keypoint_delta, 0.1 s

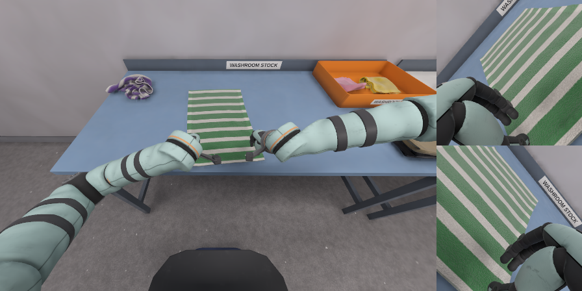R 131 424 307, 0 100 6, -9 -6 99, 25, tips 13 21 104, 18 59 105, 4 59 105. L -75 421 290, 0 100 9, 8 9 -99, 21, tips 13 -24 103, 17 -57 105, 4 -59 105. Base. Head 0 40. Camera 1281, 0 80 61, 100 0 0

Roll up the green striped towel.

R486509509499497501502502471t500507499i500495499m500497500 L508510510501498487500505475t500498499i500501500m500501500 E500500
